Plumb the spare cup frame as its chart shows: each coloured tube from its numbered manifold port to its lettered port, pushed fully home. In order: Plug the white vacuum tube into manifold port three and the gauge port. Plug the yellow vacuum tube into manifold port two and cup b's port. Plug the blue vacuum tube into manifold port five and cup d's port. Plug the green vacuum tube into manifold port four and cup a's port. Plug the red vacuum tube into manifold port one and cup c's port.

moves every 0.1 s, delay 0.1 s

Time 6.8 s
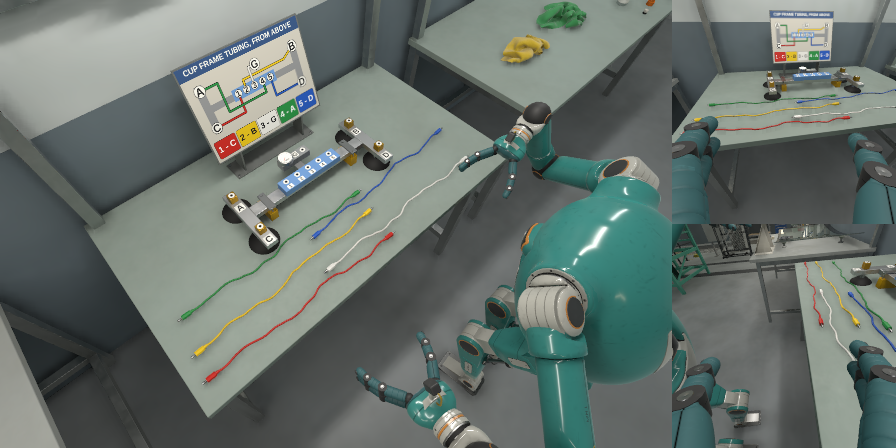C558 R612716424439548437430504571126t500425646i512574647m488574647e687752468 L532697293449535579585505552126t500575645i512426647m488426647e620722241

hold
R500497500e506493505 L500497500
R500489500e515478511 L501490499e500493499
R501480500501500501500e521464512 L501482499501500501500e500486498
R501474500e522457511 L501476499e500481496
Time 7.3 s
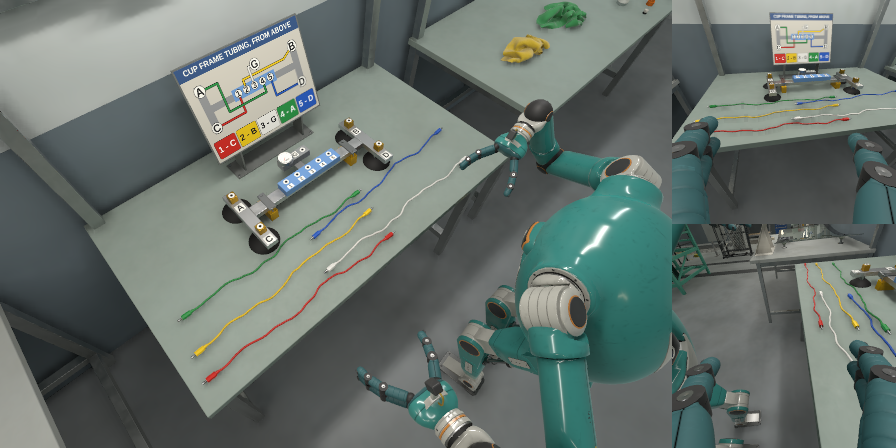C558 R612712424439548437430503571126t500425646i512574647m488574647e690747470 L532693293449534579585505552126t500575645i512426647m488426647e620721241

R501471499501500501500e519455510 L501472499501500501500e498478495
R500474499e516461505 L501475499e498480495
R500477500e514466500 L501478499e498482495
R500479500e514468497 L501479499e498483495
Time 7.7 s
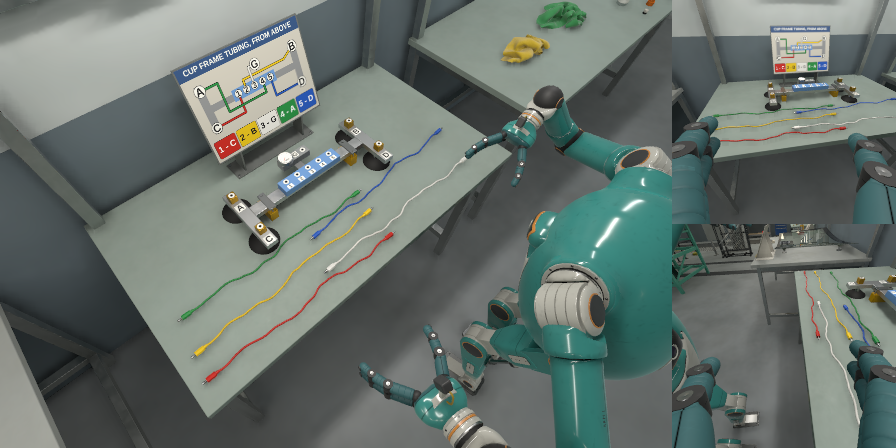C558 R612700424438548438429501571126t500425646i512574647m488574647e698728475 L533682293449532580585506552126t500575645i512426647m488426647e619712239

R501479500e515467496 L500480500e497482494
R501482500e516468494 L500482500e496483493
R500487501499500500500e516471492 L499486501e496485493
R499495502499500499500e515477490 L498492502499500499500e495488493
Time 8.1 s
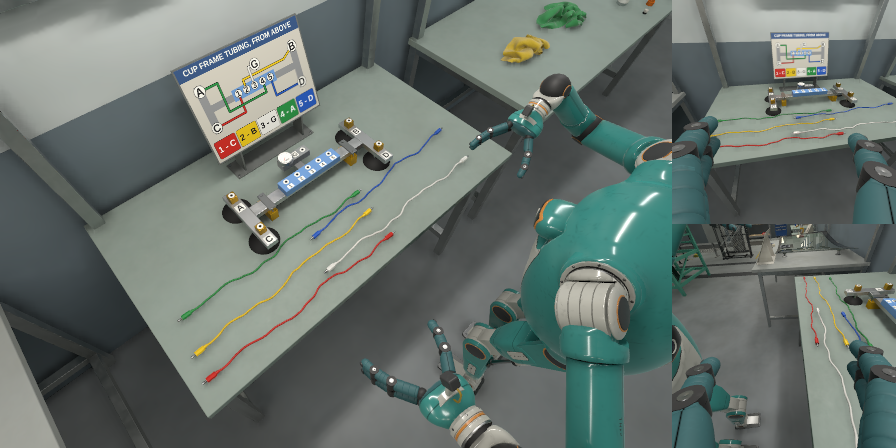C558 R612691424438548437429501571126t500425646i512574647m488574647e704714473 L533673293449532580585506552126t500575645i512426647m488426647e618705237

R498503502498500498500e510488494 L498499503498500498500e496493496
L499502502e498498499
L499502501
hold
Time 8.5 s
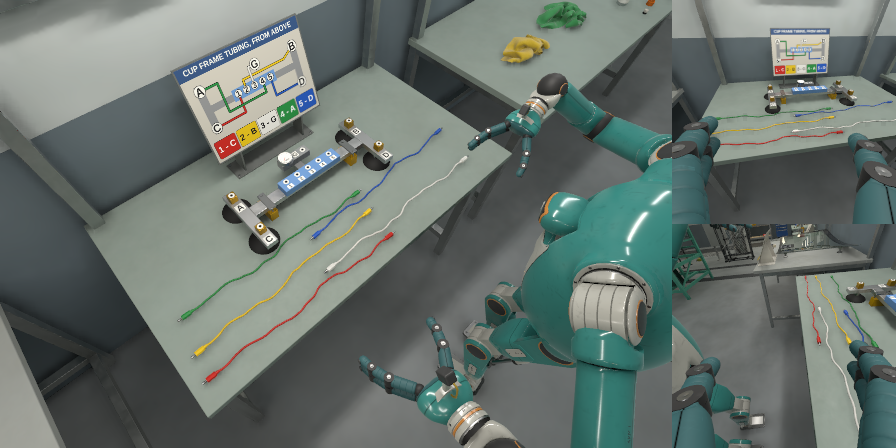C558 R612693424439547436429505571126t500425646i512574647m488574647e708708470 L532673294450535579585505552126t500575645i512426647m488426647e616701235

hold
hold
B503503501
B507507502
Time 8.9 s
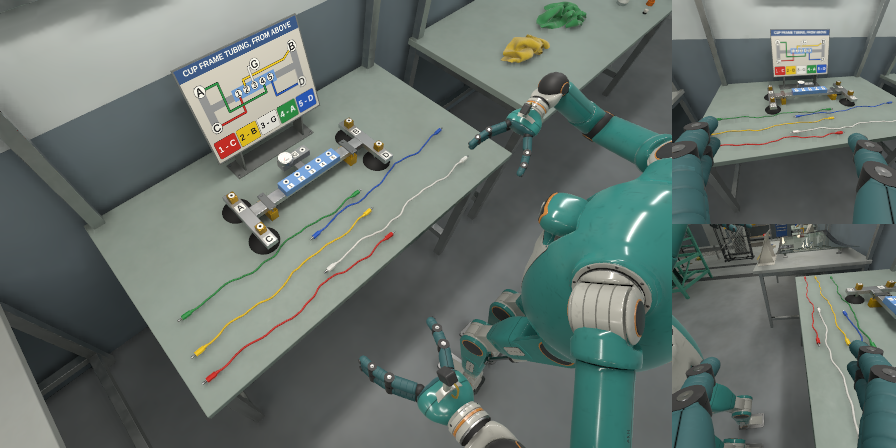C558 R612692424439547436429504571126t500425646i512574647m488574647e708708471 L532672294450535579585505552126t500575645i512426647m488426647e616702235

B512512504
B516517506
B520521507
B524524508
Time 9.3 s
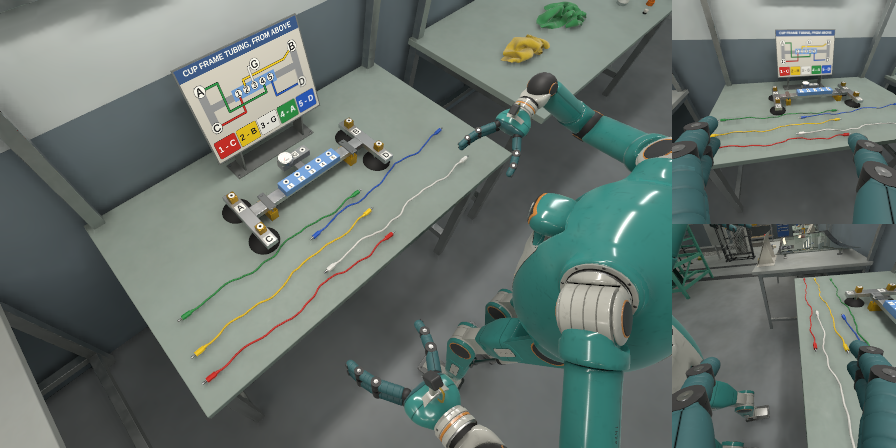C558 R603692423440547436428504570126t500425646i512574647m488574647e700708471 L525672291448534578584505553126t500575645i512426647m488426647e611702234

B527528509
B530531510
B532533511
B534535511
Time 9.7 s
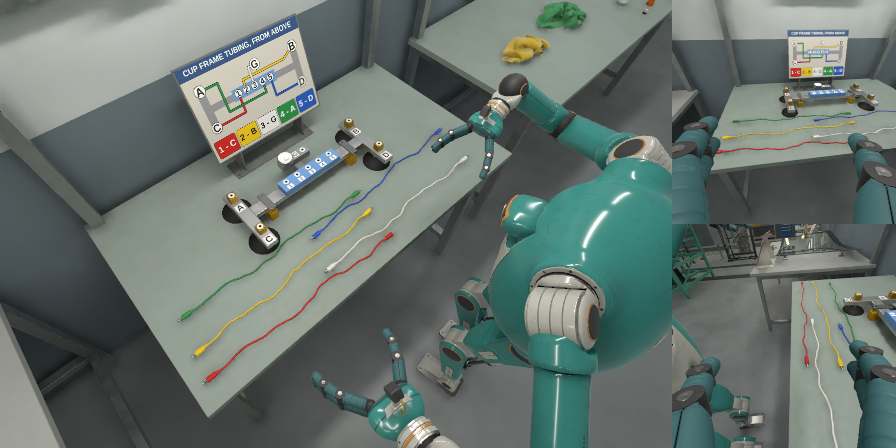C558 R583692421442547434426504568126t500425646i512574647m488574647e680708471 L509672287446534577583505556126t500575645i512426647m488426647e598702232

R500500500 B535536512
B536537512
B537538512
B537538512
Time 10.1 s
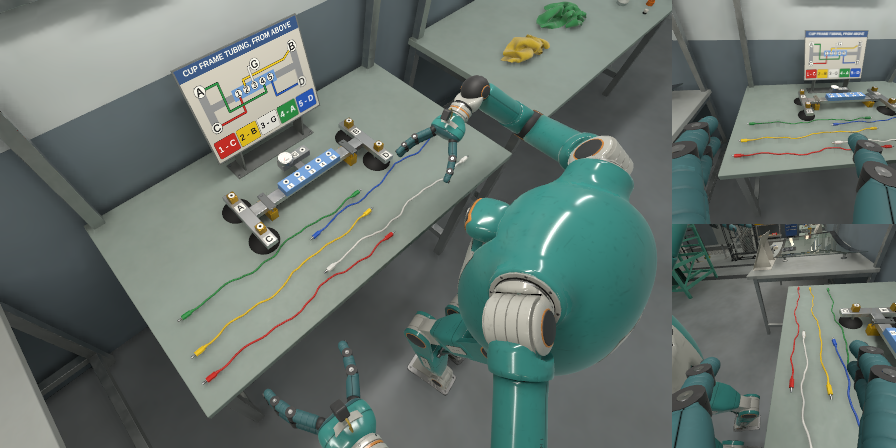C558 R559692417444547432424504565126t500425646i512574647m488574647e654708471 L489672280443534575581505559126t500575645i512426647m488426647e580702229

B536537512
B534535512
B532534511
B530531510
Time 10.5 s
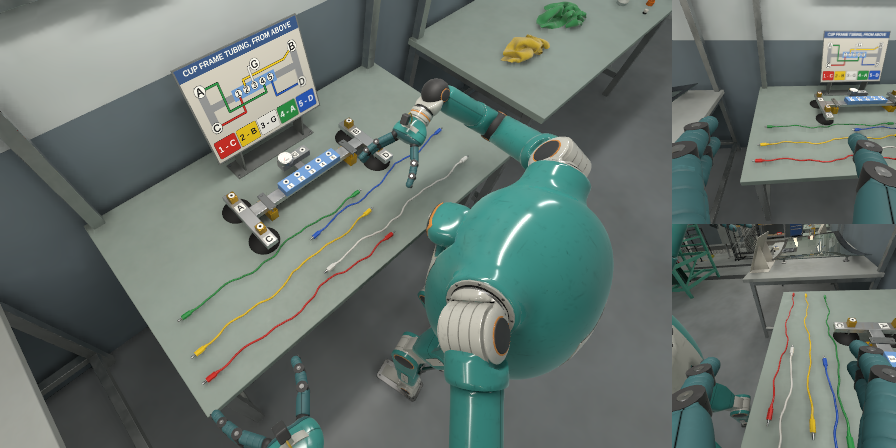C558 R534692412447548430422504562126t500425646i512574647m488574647e627708470 L470672273441535573579505562126t500575645i512426647m488426647e562702225

B527528509
B524525509
B520521507
B517517506
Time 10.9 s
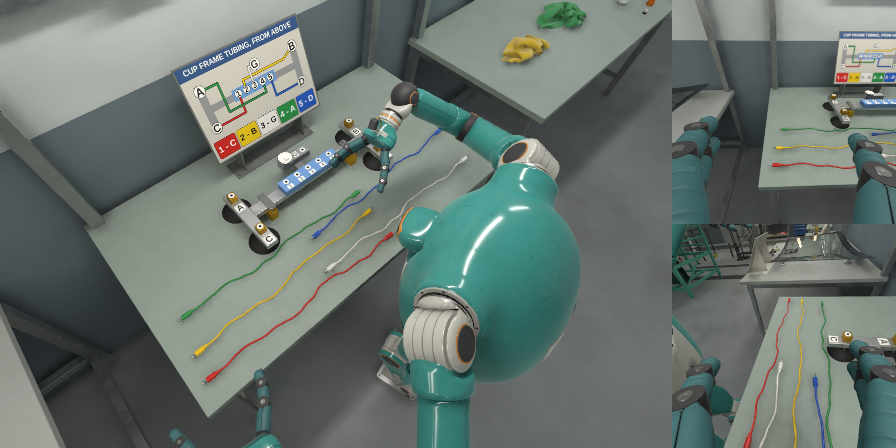C558 R516692408449548428420504560126t500425646i512574647m488574647e606708468 L455672267439535571577505564126t500575645i512426647m488426647e548702221

B513513504
B508508503
hold
hold
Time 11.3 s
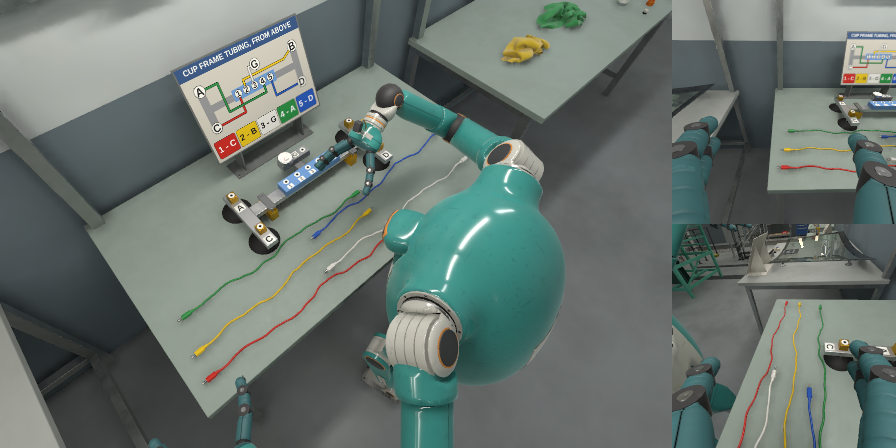C558 R508692406450548428419504559126t500425646i512574647m488574647e596708467 L449673265438535570576505565126t500575645i512426647m488426647e542702220

hold
hold
hold
hold
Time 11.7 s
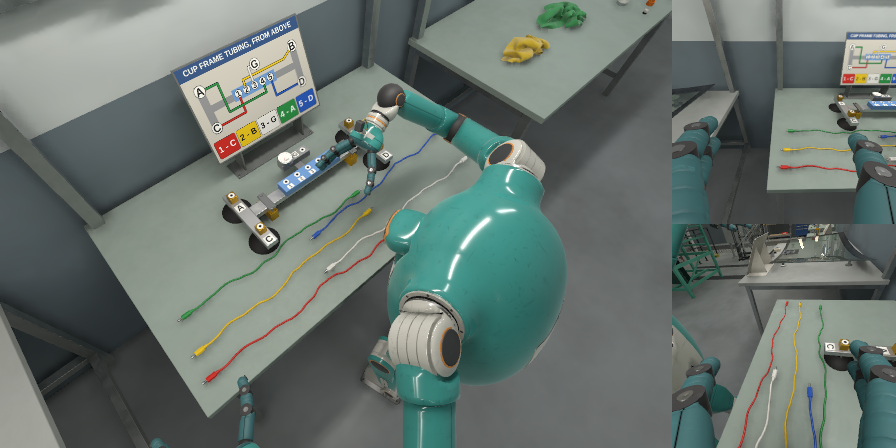C558 R509692406450547428419504559126t500425646i512574647m488574647e597708467 L450672265438534570576505565126t500575645i512426647m488426647e542702220

hold
R504504503502502502500t500502500i500498500m500498500 L500505506498504497500t500497500i500503500m500503500
R507510508504504504500t500511500i500489500m500489500 L498512514497508494500t500489500i500511500m500511500
R514518514505506504500t500512500i500488500m500488500 L498521526496511494500t500488500i500512500m500512500
